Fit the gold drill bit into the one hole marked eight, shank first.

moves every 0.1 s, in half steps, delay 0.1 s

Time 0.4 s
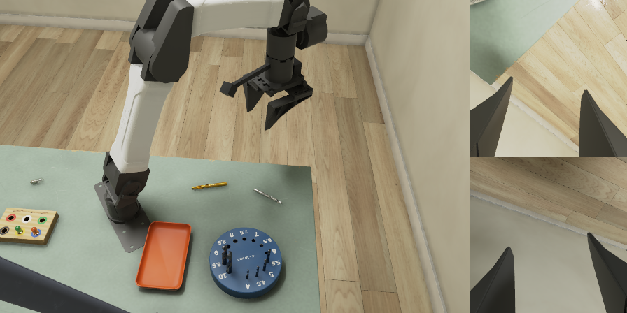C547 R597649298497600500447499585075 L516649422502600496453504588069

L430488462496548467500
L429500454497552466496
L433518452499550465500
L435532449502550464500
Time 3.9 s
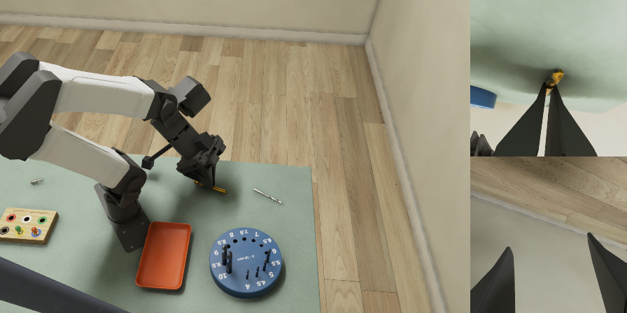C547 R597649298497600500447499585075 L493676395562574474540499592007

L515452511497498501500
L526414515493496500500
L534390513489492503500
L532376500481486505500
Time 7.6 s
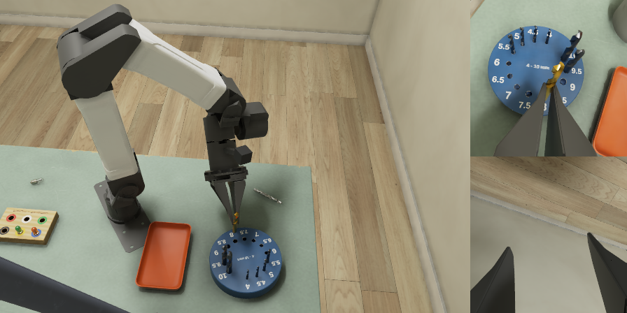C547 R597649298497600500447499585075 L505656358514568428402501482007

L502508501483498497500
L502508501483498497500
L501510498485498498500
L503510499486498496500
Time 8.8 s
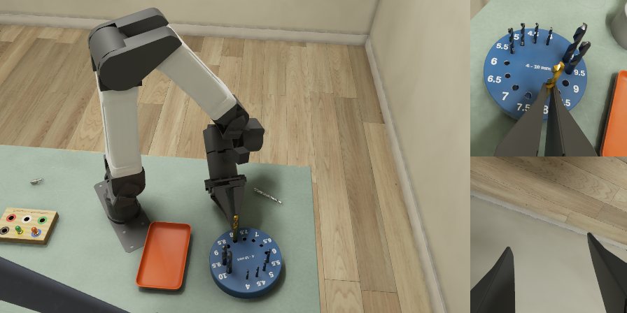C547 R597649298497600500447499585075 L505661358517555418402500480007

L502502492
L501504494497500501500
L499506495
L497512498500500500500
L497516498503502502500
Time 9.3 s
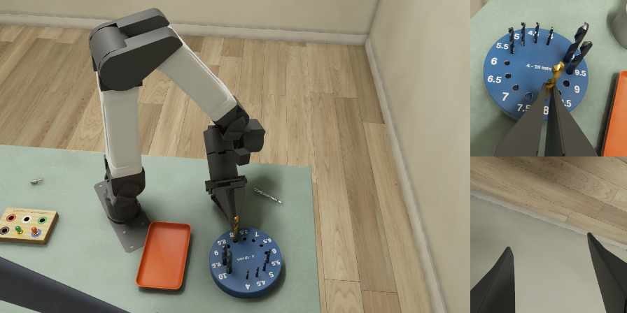C547 R597649298497600500447499585075 L505662358516555418402500481007

L495518497
L494522499505502503500
L493522496
L495522497
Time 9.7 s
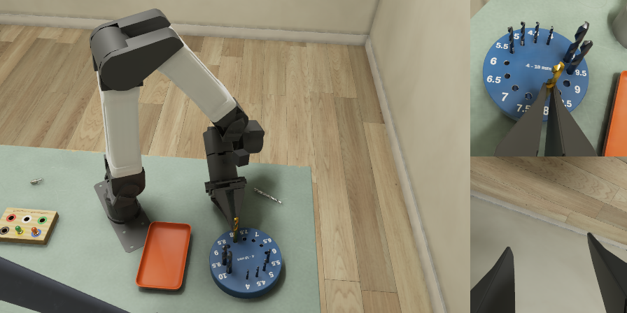C547 R597649298497600500447499585075 L505662357517555418402500481007

L495522504505502503500
L495522509506502501500
hold
L496516507506500501500
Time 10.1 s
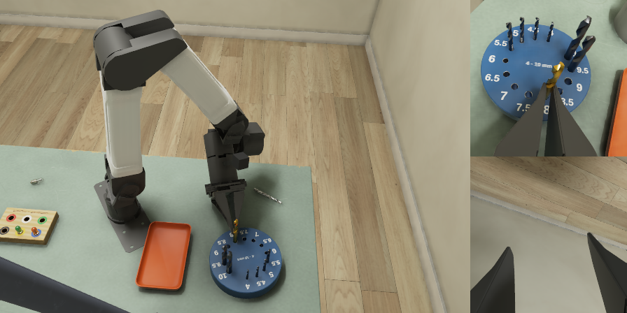C547 R597649298497600500447499585075 L505664358516556418402501481007

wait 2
L498510503502500501509
L499508502498498499500
L500508500507500500500
L498506499518502501500
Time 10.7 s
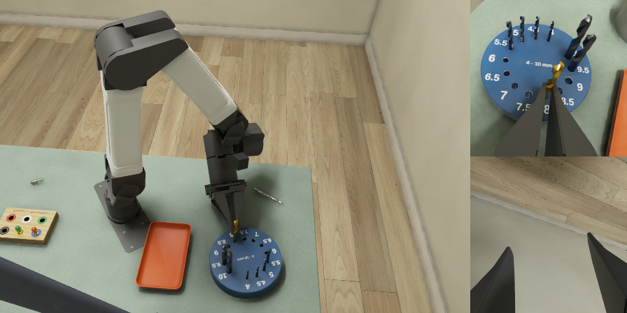C547 R597649298497600500447499585075 L505664358517555418402501481007

L502502501523500500509
L506500506523500500500
L506500506517500498500
hold
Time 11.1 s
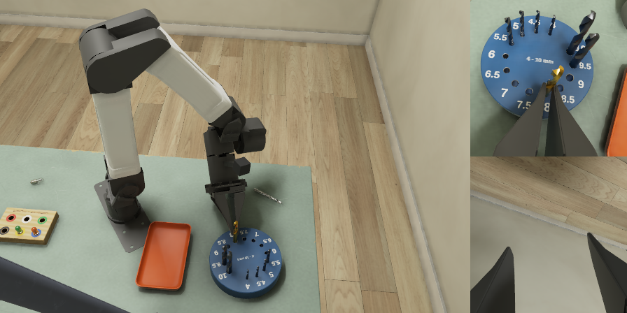C547 R597649298497600500447499585075 L505665357515565425402501481007

hold
L506510510504500498490
L504518514504500500500
L498524511
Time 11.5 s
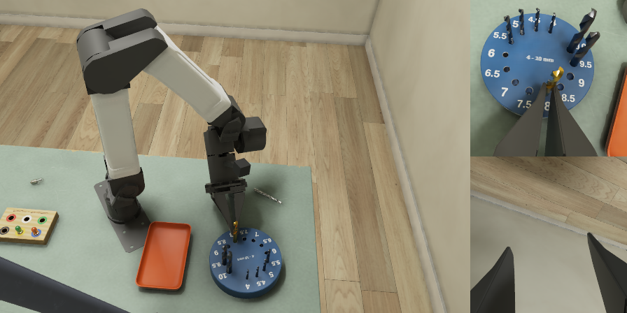C547 R597649298497600500447499585075 L505665358515565426402502481007

L495526509505500503500
L493526508
L493526508
L491532511509500505500
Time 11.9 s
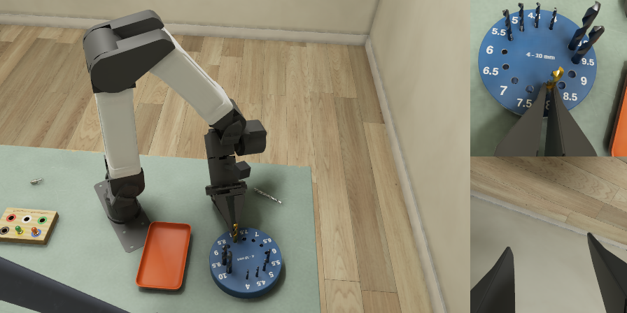C547 R597649298497600500447499585075 L505667358515565426402502482007

L489536515513500505500
L489534515515502506500
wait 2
L496516507506500501519
L501502503498498499500
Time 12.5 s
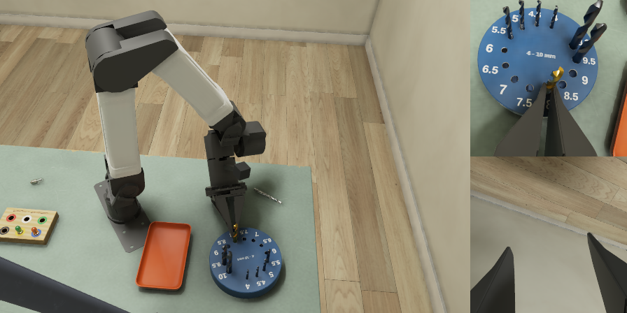C547 R597649298497600500447499585075 L505668358515565425402501481007

L501500503498498499500
L500502504
L498500511504502500500
L497490521
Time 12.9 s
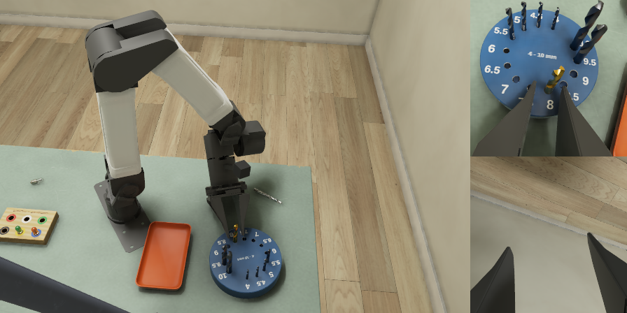C547 R597649298497600500447499585075 L505667358516563424402501480026

L497468537504502500500
L497446549504502498500
L493428549505502496500
L489424540
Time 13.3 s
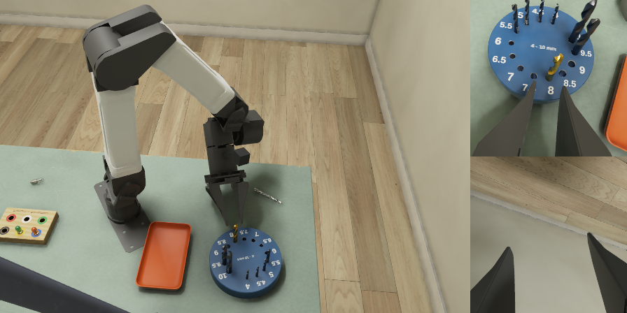C547 R597649298497600500447499585075 L504662364515565425402501481026

L488434528
L492450518
L494470510
L497484505
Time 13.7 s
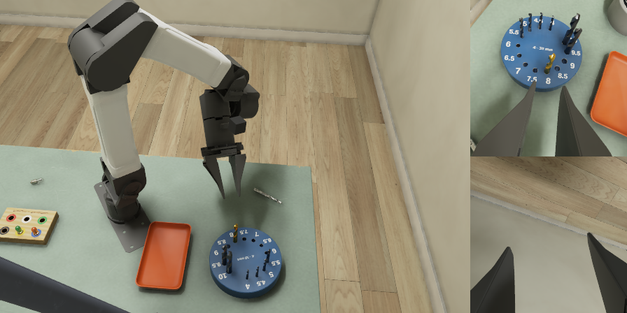C547 R597649298497600500447499585075 L502650370516565425402502481026

hold
hold
hold
hold
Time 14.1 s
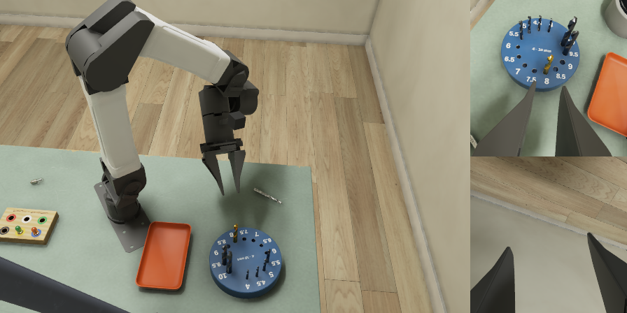C547 R597649298497600500447499585075 L502649370516565425402502481026

hold
hold
hold
hold
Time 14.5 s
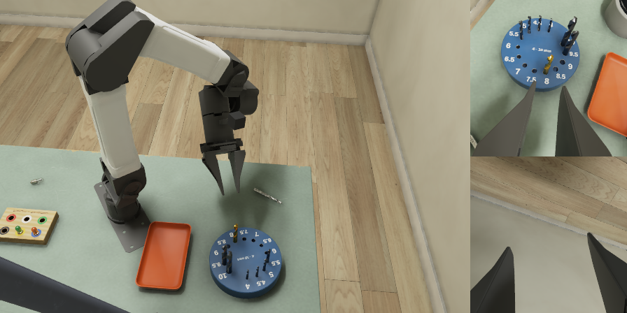C547 R597649298497600500447499585075 L502649370516565425402502481026

hold
hold
hold
hold
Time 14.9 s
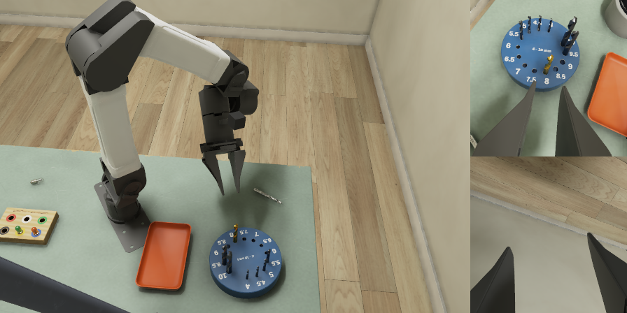C547 R597649298497600500447499585075 L502649370516565425402502481026

done
